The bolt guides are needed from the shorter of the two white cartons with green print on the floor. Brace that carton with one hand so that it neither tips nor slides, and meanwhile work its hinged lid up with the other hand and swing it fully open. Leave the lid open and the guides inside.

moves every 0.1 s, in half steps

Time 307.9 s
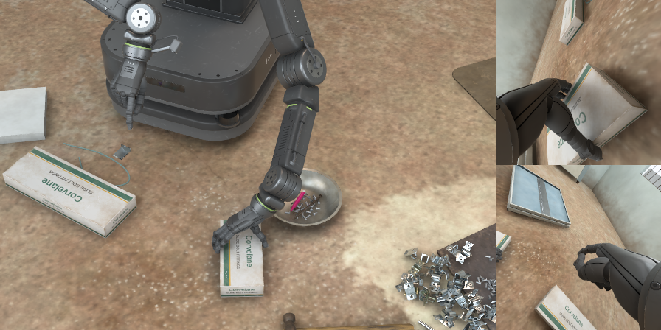C545 R438779571500600500464500407000t527566580i525593602m505534554r492532549l482532546e384707628 L495863544501595469600500503081t513519598i517403599m504402600r490406600l477409583e531788620

L500500498t500497502i500506503m500503502
Lt500496502i500507503r500502501
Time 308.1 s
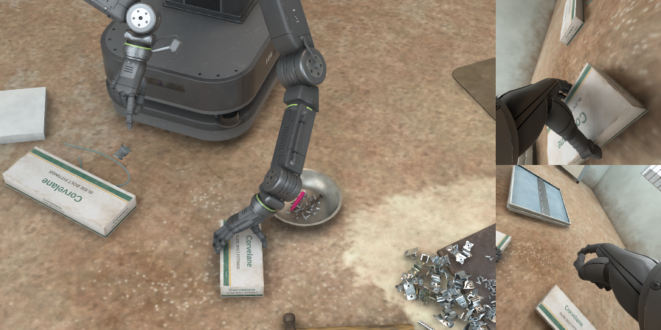C545 R438779571500600500464500407000t527566580i525593602m505534554r492532549l482532546e384707628 L495863543500595469600501503081t513519598i517403600m504403601r490406601l477410584e531788619

Lt500494502i500508503m500503501r500503501l500502501
Lt500492503i500510504m500503501r500504501l500502502
Lm500503501
Li500509504
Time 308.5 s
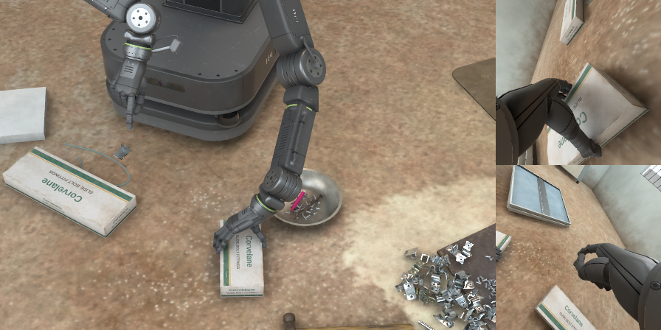C545 R438779571500600500464500407000t527566580i525593602m505534554r492532549l482532546e384707628 L495863543500595469600501503081t513517599i517404600m504406602r490407601l477412585e531787619

hold
L500502500500502498500
L495502505500506498500
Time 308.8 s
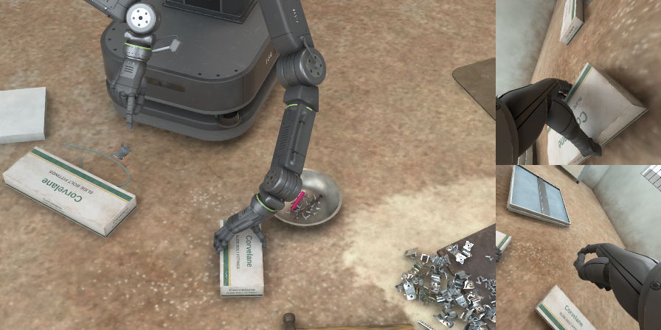C545 R438779571500600500464500407000t527566580i525593602m505534554r492532549l482532546e384707628 L495863543500595469600500502081t513517600i517403600m504406602r490407601l477412586e531787619

L490502510500512500500
L479500520500520500500t499495502i500509504
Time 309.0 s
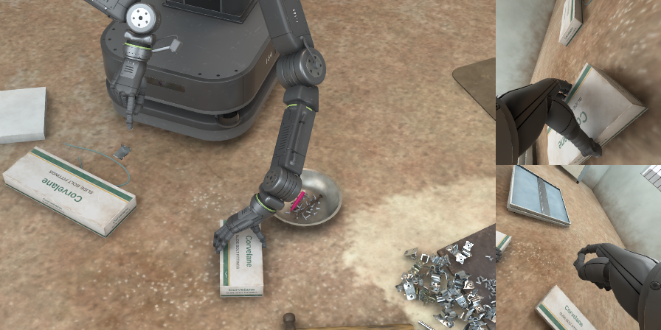C545 R438779571500600500464500407000t527566580i525593602m505534554r492532549l482532546e384707628 L495863543500595469600500501081t513517600i517403600m503406602r489407601l477412586e531787619

L470500529500530500500
L462500539500540500500
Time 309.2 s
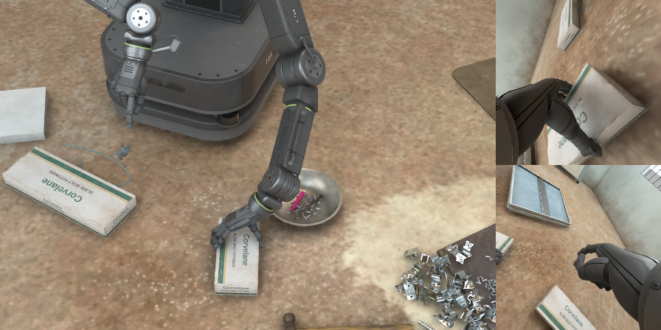C545 R438779571500600500464500407000t527566580i525593602m505534554r492532549l482532546e384707628 L494863545498595469600500496081t513517600i517403600m503406602r489407601l477412586e531787619

L457500546500548500500
L454500550500552500500
